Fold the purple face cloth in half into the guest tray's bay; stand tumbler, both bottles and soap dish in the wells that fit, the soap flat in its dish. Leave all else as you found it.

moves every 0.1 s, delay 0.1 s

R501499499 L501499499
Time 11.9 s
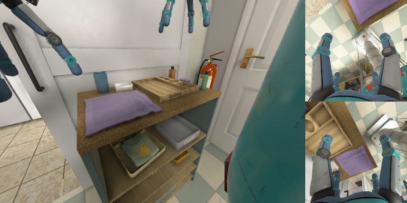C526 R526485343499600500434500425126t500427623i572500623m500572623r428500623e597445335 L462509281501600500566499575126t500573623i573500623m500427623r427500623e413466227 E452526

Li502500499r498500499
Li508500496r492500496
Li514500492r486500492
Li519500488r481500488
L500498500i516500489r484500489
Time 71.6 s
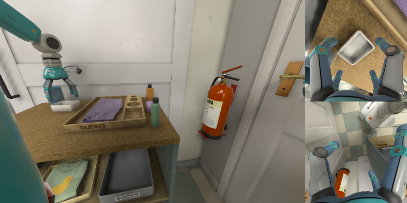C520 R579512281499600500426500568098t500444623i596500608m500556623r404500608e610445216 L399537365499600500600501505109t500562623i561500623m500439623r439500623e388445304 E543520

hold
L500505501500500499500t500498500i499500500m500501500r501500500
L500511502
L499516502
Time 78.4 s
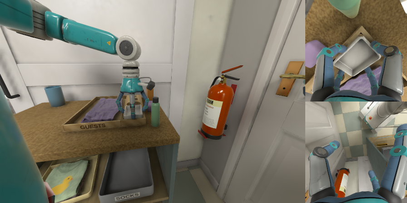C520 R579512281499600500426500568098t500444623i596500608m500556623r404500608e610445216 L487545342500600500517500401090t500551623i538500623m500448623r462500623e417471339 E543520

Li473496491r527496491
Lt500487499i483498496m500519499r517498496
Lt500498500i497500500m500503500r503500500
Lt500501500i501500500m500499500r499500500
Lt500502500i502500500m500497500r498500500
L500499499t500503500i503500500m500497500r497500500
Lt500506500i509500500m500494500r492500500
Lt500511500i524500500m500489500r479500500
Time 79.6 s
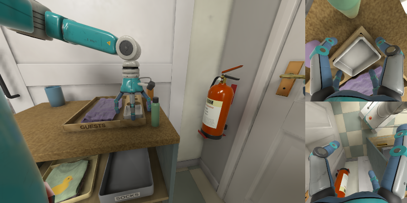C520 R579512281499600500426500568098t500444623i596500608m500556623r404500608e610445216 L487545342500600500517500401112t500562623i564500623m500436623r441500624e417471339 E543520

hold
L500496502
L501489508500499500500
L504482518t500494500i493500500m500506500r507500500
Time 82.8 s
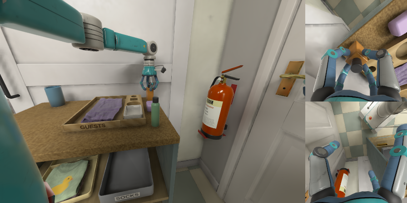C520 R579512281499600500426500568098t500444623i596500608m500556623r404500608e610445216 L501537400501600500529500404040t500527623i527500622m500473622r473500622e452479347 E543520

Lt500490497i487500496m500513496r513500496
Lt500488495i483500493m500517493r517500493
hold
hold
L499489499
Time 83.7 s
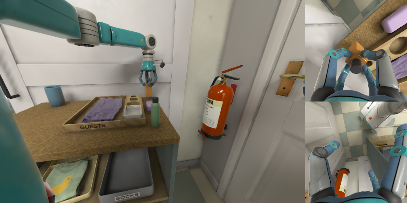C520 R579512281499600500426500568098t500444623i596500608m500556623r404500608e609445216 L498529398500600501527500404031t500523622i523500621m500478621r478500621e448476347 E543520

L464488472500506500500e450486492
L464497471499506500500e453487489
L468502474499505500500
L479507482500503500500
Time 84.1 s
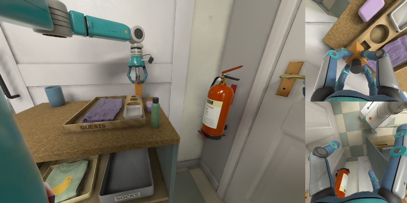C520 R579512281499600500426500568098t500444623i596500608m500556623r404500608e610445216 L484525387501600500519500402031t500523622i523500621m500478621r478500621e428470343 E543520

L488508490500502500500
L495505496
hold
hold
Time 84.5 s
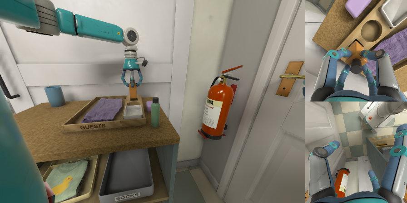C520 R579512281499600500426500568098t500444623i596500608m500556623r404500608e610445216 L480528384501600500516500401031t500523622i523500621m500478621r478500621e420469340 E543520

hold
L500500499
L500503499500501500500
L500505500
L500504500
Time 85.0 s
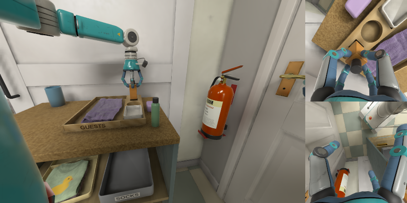C520 R579512281499600500426500568098t500444623i596500608m500556623r404500608e610445216 L480530383500600500515500401031t500523622i523500621m500478621r478500621e421469341 E543520

L500504499
L499504499
L499504499
L500504499
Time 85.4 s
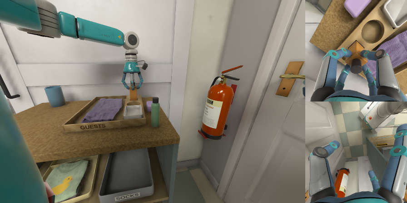C520 R579512281499600500426500568098t500444623i596500608m500556623r404500608e610445216 L480532384500600500515500401031t500523622i523500621m500478621r478500621e421470341 E543520

L500504499
L499504500
L499504500
L500504499
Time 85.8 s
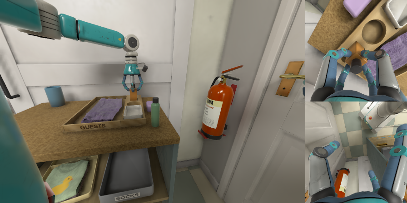C520 R579512281499600500426500568098t500444623i596500608m500556623r404500608e610445216 L480535384500600500515500401031t500523622i523500621m500478621r478500621e421471341 E543520

L500503499
L499502499
hold
hold
Lt500491497i487500495m500512495r512500495
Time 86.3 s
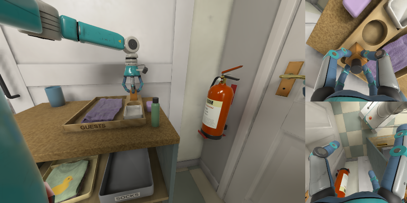C520 R579512281499600500426500568098t500444623i596500608m500556623r404500608e610445216 L480536384501600500515500401031t500523622i523500621m500478621r478500621e421472341 E543520

Lt500496499i494500498m500505498r505500498
Lt500501500i501500500m500499500r499500500
Lt500502500i502500500m500498500r498500500
Lt500503500i503500500m500497500r497500500
Lt500504500i504500500m500496500r496500500
Lt500507501i507500501m500492501r493500501
Li507500501r493500501
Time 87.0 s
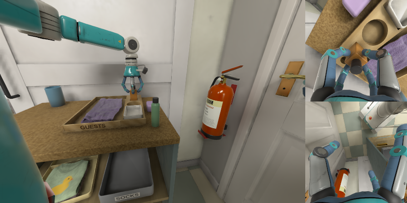C520 R579512281499600500426500568098t500444623i596500608m500556623r404500608e610445216 L480536384500600500515500401040t500527622i527500622m500474622r474500621e421472341 E543520

Lm500494501r494500501
Lt500503500m500496501r496500501
hold
L500491499
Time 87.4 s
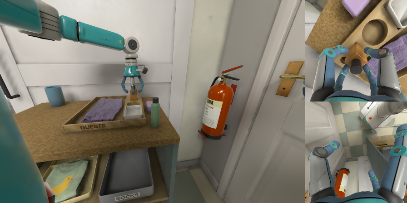C520 R579512281499600500426500568098t500444623i596500608m500556623r404500608e610445216 L480536384500600500515500401052t500533623i533500623m500467623r467500623e421472341 E543520

L500482499
L504472496
L509466491t500503500i504500500m500497500r497500500
L519476483t500511500i512500500m500488500r488500500
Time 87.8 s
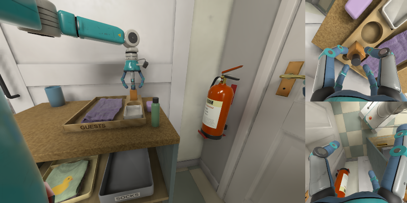C520 R579512281499600500426500568098t500444623i596500608m500556623r404500608e610445216 L481528383501600500515500401053t500534623i533500623m500467623r467500623e421470341 E543520

L529493476t500516500i517500500m500484500r484500500
L534509473500501501500r486500500
L533518473
L529521476
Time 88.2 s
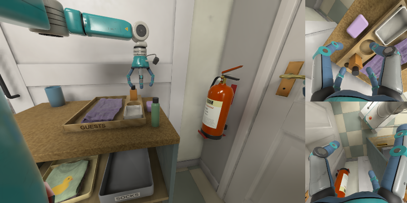C520 R579512281499600500426500568098t500444623i596500608m500556623r404500608e610445216 L494527373500600500514500401082t500549623i548500623m500453623r453500623e426469343 E543520

L524520479
L516518486e512507503
L509515491
L504508496
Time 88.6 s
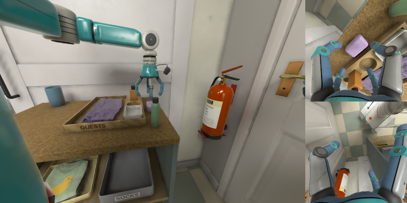C520 R579512281499600500426500568098t500444623i596500608m500556623r404500608e610445216 L503536365499600500515500401085t500550623i550500623m500451623r451500623e433474345 E543520

hold
hold
hold
L499508499t500498500i497500500m500502500r502500500
L500518499500501500500t500494500i491500500m500508500r508500500
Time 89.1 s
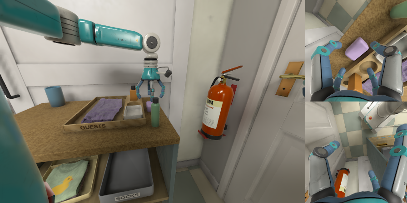C520 R579512281499600500426500568098t500444623i596500608m500556623r404500608e610445216 L503538365500600500515500401086t500550623i550500623m500451623r451500623e434475345 E543520

L500522499t500496500i496500500m500503500r503500500
L500519499t500495500i495500500m500505500r505500500
L499511499t500495500i493500500m500507500r507500500
Lt500489499i484500498m500516498r516500498
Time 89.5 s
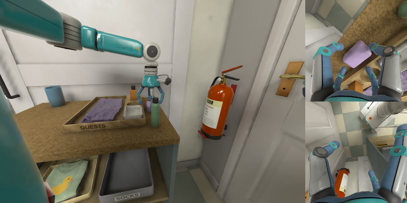C520 R579512281499600500426500568098t500444623i596500608m500556623r404500608e610445216 L504546364500600500514500401077t500545623i545500623m500455623r455500623e435479345 E543520

Lt500488498i482500497m500518496r519500497
Lt500485497i480500495m500520495r524500496
Lt500486497i486500496m500519495r519500497
Lt500482496i487500496m500523494r516500496
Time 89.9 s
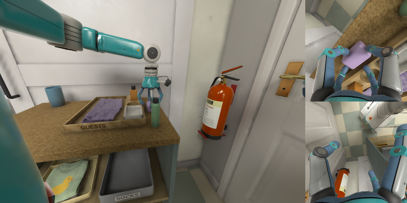C520 R579512281499600500426500568098t500444623i596500608m500556623r404500608e610445216 L503547365499600500514500401063t500540622i528500620m500463622r469500620e435479345 E543520

L499501499500500499500i489500497r509500498
Lr508500498
hold
hold
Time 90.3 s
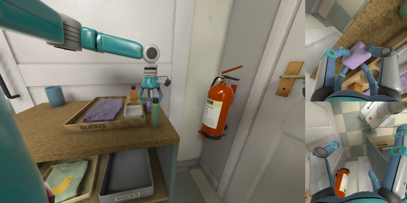C520 R579512281499600500426500568098t500444623i596500608m500556623r404500608e610445216 L503547365500600500514500401062t500539622i526500621m500463622r476500620e434479345 E543520

L500492499
L498483497
L493472491
L485467481500499500500
L477473472500498500500
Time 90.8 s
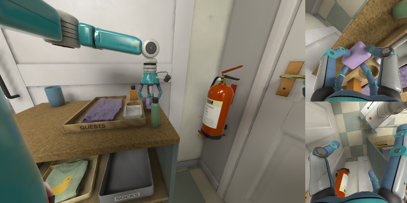C520 R579512281499600500426500568098t500444623i596500608m500556623r404500608e610445216 L502541363500600500514500401062t500539623i526500621m500463623r476500620e432476345 E543520

L473483466500498500500
L473492465
L475497468500499500500
L482503478
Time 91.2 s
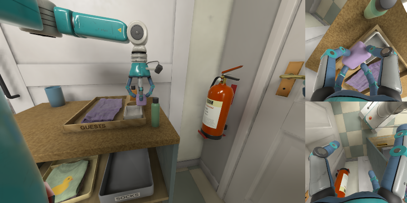C520 R579512281499600500426500568098t500444623i596500608m500556623r404500608e610445216 L492533350500600500516500401062t500539623i526500621m500463623r476500620e420469341 E543520

L490507488499499500500
L495506494
hold
hold
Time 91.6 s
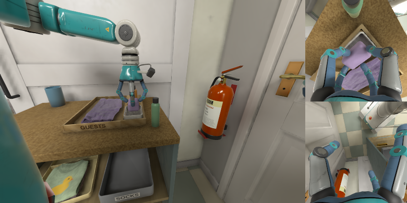C520 R579512281499600500426500568098t500444623i596500608m500556623r404500608e610445216 L487536343500600499517499402062t500539623i526500621m500463623r476500620e415468338 E543520

hold
L500499500
L499501500500501500500
L499502499i488500496m501523493r509500496
L499503499501501500500
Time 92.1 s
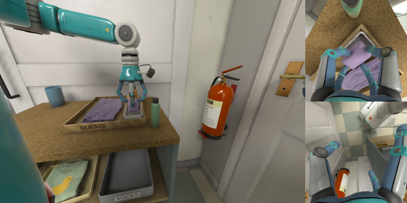C520 R579512281499600500426500568098t500444623i596500608m500556623r404500608e610445216 L487536343500600499517499401062t500539623i526500621m500463623r476500620e415468338 E543520

L499504499
L499505499
L499504499
L500504500m501523493
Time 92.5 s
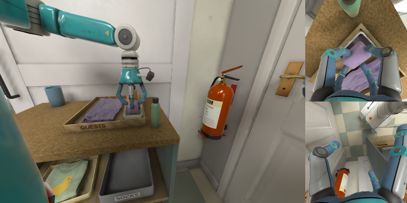C520 R579512281499600500426500568098t500444623i596500608m500556623r404500608e610445216 L486538343500600500516500401062t500539623i526500621m500463623r476500620e415469338 E543520

L500504500m501523493
L500504499m501523493
L499504499m501523493
L499504499i488500495m501523493
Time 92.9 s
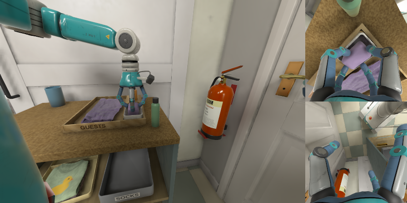C520 R579512281499600500426500568098t500444623i596500608m500556623r404500608e610445216 L487541343500600500516500401062t500539623i526500621m500463623r476500620e416470339 E543520

L500502500m502523493
L500498499m502523493
Lm502523493
L500499500m502523493
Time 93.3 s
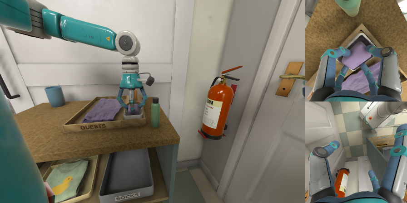C520 R579512281499600500426500568098t500444623i596500608m500556623r404500608e610445216 L486542343500600500516500401062t500539623i526500621m500463623r476500620e416471339 E543520

Lm502523493
Lm502523493
Lm502523493
Lt500484497i489500496m502522495
Lt500492499i494500498m501511498r504500499
Lt500501500i501500500m500500501r499500500
Lt500502500i502500500m500498500r498500500
Lt500503500i503500500m500497500r497500500
Lt500503500i503500500m500496500r497500500
Lt500508500i514500501m500492500r486500502
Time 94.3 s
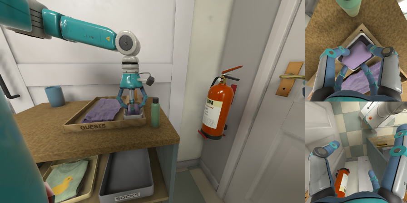C520 R579512281499600500426500568098t500444623i596500608m500556623r404500608e610445216 L487542343500600500516500401068t500542623i529500621m500461623r474500620e416471339 E543520

Lt500506500i515500502m500494500r483500502
Lt500502500r484500502
Li508500501
Lr495500501
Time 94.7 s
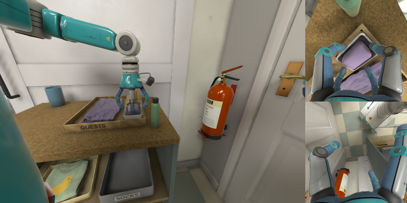C520 R579512281499600500426500568098t500444623i596500608m500556623r404500608e610445216 L487542343500600500516500401079t500547623i543500623m500455623r458500623e416471339 E543520

L500493499
L500485499t500499500i499500500m500501500r501500500
L506476495500498500500t500491500i490500500m500509500r510500500
L515470490500496500500t500498500i497500500m500503500r503500500
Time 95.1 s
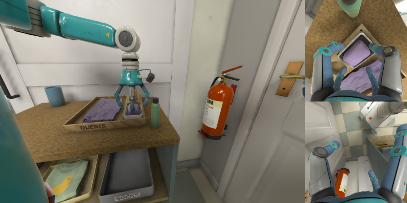C520 R579512281499600500426500568098t500444623i596500608m500556623r404500608e610445216 L487538343500600500516500401078t500546623i545500623m500455623r456500623e416470339 E543520

L524468485500494500500t500492500i489500499m500511499r510500499
L530471481500492500500i495500500m500505500r505500500
L533476480500491500500i495500500m500505500
L532480480500491500500t500495500m500503500r502500500
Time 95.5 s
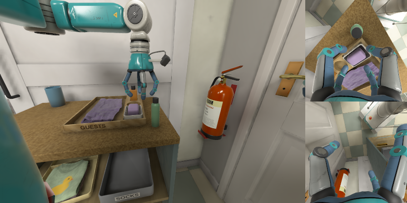C520 R579512281499600500426500568098t500444623i596500608m500556623r404500608e610445216 L498526336500600500526500403061t500538623i535500623m500464623r464500623e423468342 E543520

L525488484500493500500t500494499i491500498m500509498r508500498
L516498489500495500500t500497500i499500500m500502500r501500500
L508502494t500495499i492500498m500508498r508500498
L503501498t500501501i503500501m500497501r497500501
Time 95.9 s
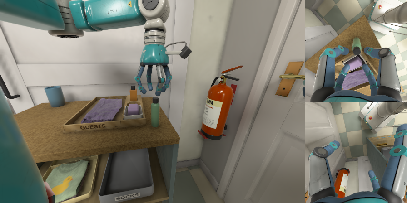C520 R579512281499600500426500568098t500444623i596500608m500556623r404500608e610445216 L508523330500600500535500406051t500533623i531500622m500469622r468500622e436470345 E543520

Li503500501
hold
Lt500501500
hold
L499501499t500494500i495500500m500505500r505500500
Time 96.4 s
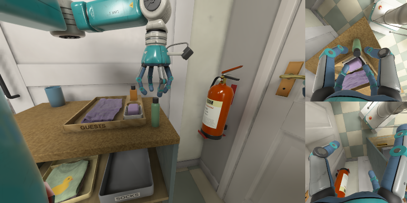C520 R579512281499600500426500568098t500444623i596500608m500556623r404500608e610445216 L508523330500600500535500406054t500534623i533500623m500466623r466500623e437470345 E543520

L499508498t500495500m500505500r505500500
L499515498t500495500i494500500
L499520498t500497500i496500500m500504500r505500500e499508501
L500521499t500496499i495500499m500505499r505500499e499507501
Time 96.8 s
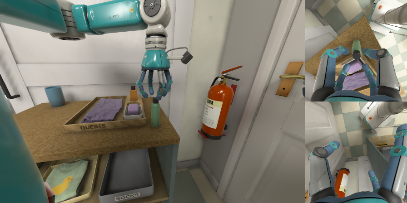C520 R579512281499600500426500568098t500444623i596500608m500556623r404500608e610445216 L508527330500600500535500406045t500529623i529500623m500470623r470500623e437472345 E543520

L500519499t500496500i496500500m500503500r503500500
L500515499t500496500i496500500m500504500r504500500
L499508500t500497499i495500499m500504499r504500499
L499502499t500492497i487500495m500512496r512500496
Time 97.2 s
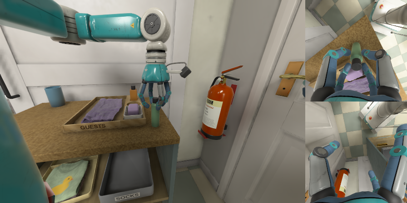C520 R579512281499600500426500568098t500444623i596500608m500556623r404500608e610445216 L508535330500600500535500406037t500525623i525500623m500474623r474500623e437475346 E543520

Lt500498499i497500499m500502499r502500499
Lt500495499i494500498m500506498r506500498
Lt500492497i489500495m500510496r511500495
Lt500489495i484500492m500514493r516500493
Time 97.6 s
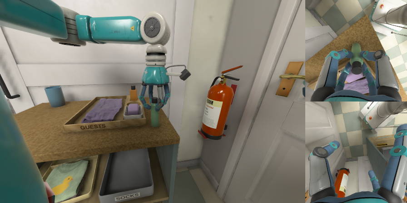C520 R579512281499600500426500568098t500444623i596500608m500556623r404500608e610445216 L508536330500600500535500406027t500521622i519500622m500480621r479500621e437475346 E543520

Lm500513494
Li486500493r514500494
hold
hold
L499487500
